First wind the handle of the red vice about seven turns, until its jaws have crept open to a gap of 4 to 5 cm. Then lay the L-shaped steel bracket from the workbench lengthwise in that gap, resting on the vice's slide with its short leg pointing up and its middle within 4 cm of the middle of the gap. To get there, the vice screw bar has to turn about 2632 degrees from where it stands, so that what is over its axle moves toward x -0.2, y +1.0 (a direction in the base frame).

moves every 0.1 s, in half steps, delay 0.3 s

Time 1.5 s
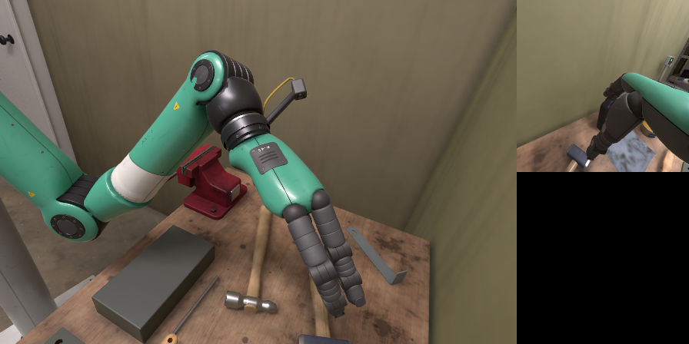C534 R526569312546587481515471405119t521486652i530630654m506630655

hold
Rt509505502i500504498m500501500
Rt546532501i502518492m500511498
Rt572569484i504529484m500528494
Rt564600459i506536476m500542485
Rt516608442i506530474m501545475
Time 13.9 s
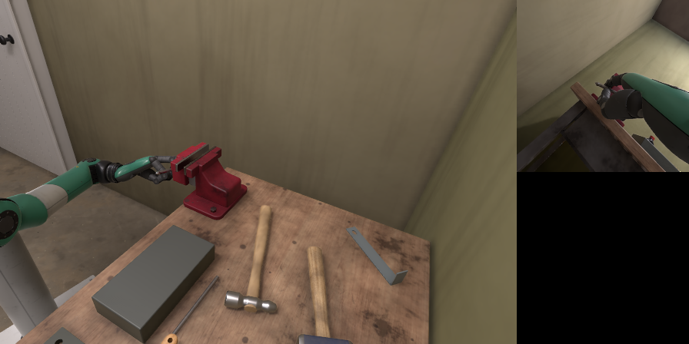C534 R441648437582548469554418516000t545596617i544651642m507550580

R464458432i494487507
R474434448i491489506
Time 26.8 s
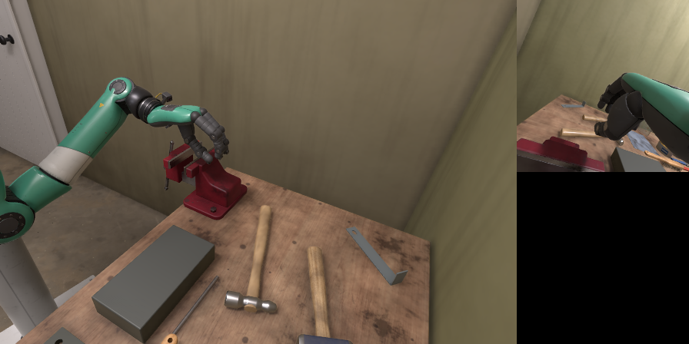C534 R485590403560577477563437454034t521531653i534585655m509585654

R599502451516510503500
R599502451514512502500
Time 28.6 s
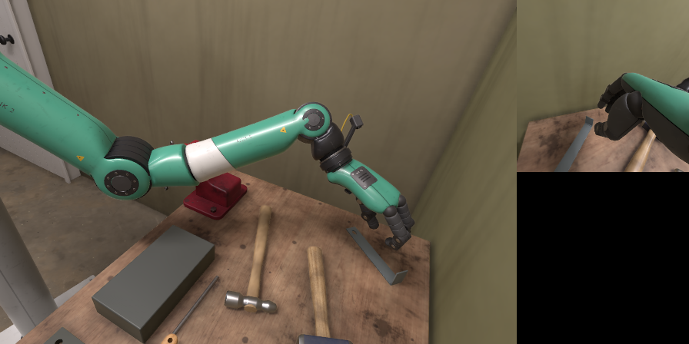C534 R578604357542591505541486410034t521531653i534585655m509585654

R534540479514510502500
R518522489
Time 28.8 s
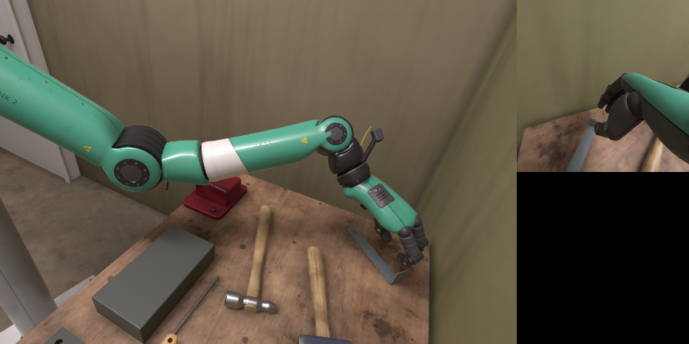C534 R585611354540591510537494407034t521531653i534585655m509585654

R505506497
hold
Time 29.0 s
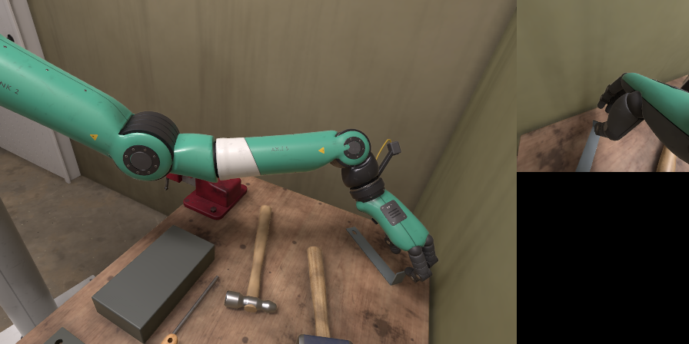C534 R589615352540591513533499406034t521531653i534585655m509585654

hold
R500512500t500504500i500497500m500498500
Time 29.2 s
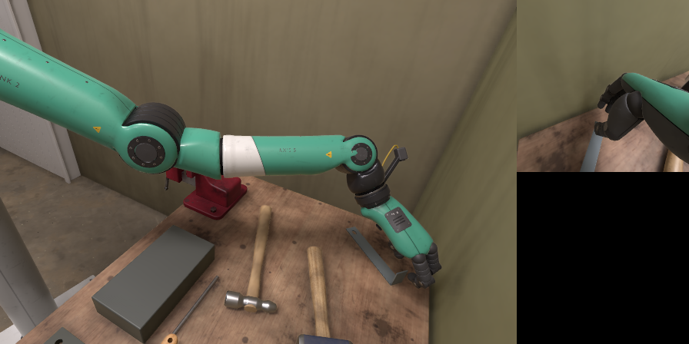C534 R589616351540591514533500405034t521531653i534585655m509585654

R500522500t500506500i500495500m500495500
R499528502t500506500i500495500
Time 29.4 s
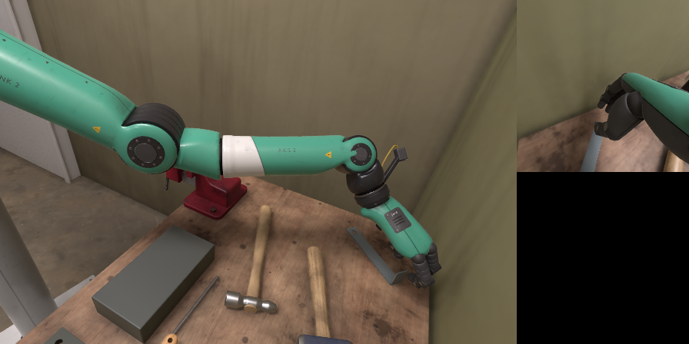C534 R589616351540591514532500405034t521531653i534585655m509585654

R499532502t500505500i500494500m500495500
R500534500t500505500i500494500m500495500
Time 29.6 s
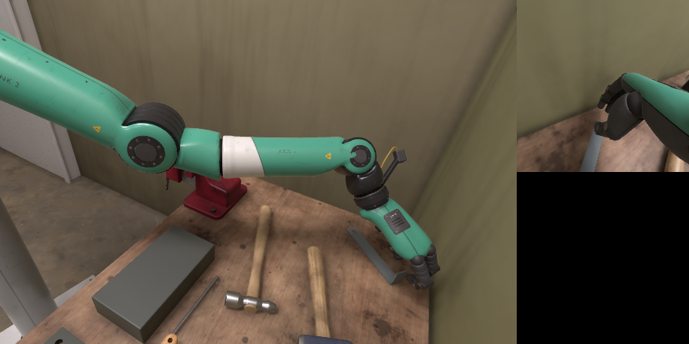C534 R589619351540591514533500405029t521534653i534583655m509583654

R500530500t500505500i500494500m500495500
R500522500t500505500i500494500m500495500
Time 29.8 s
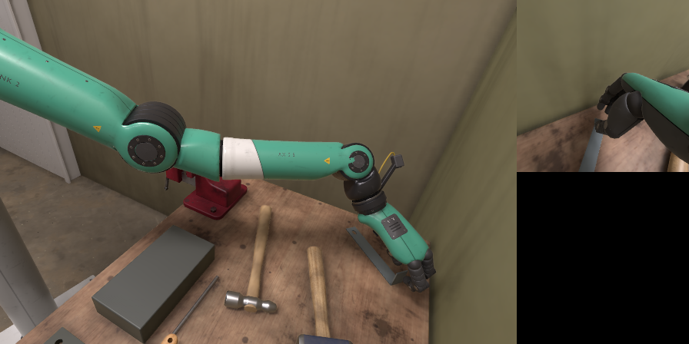C534 R589622352540591514533500405023t521537653i534580655m509580654

R500518500t500505500i500494500m500495500
Rt500505500i500494500m500495500
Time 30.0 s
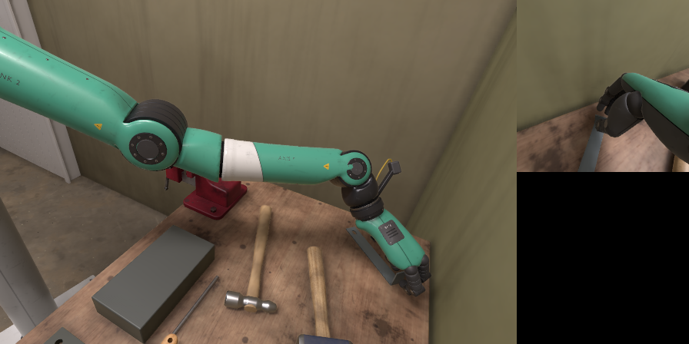C534 R589626351540591514532500405016t522540654i534576655m509577654

R500502500t500505500i500494500m500495500
Rt500505500i500494500m500495500
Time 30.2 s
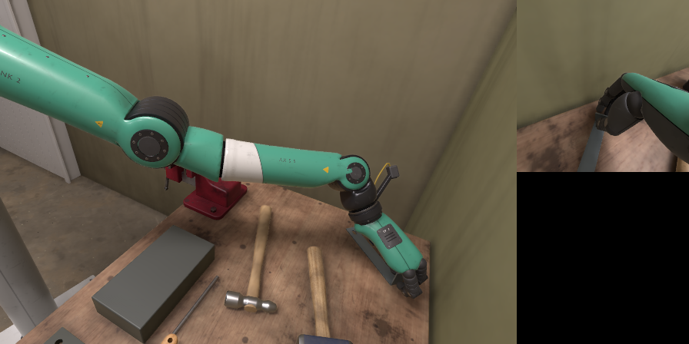C534 R589628352540591514533500405010t522543654i534572655m509574654

Rt500505500m500495500
Rt500500499i500499499m500495500
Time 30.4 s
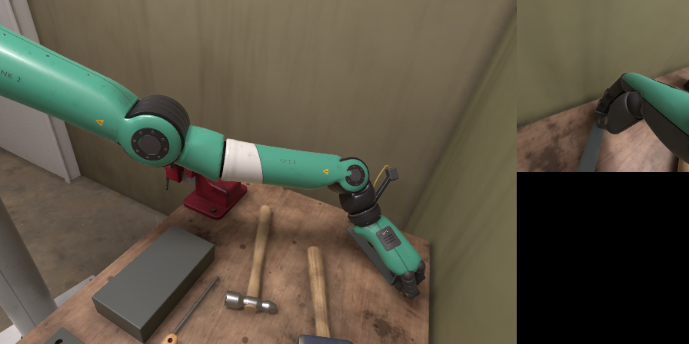C534 R589628352540591514532500405004t522546654i534569655m509571654

Rt500509496i499494497m500497498
Rt501519493i498490496m499494496
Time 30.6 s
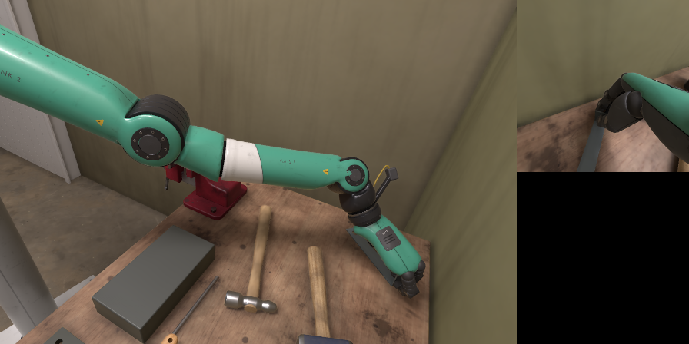C534 R589628352540591514532500405000t522547654i534567656m509568655

Rt503527489i497487495m499492494
Rt503525490m499491495
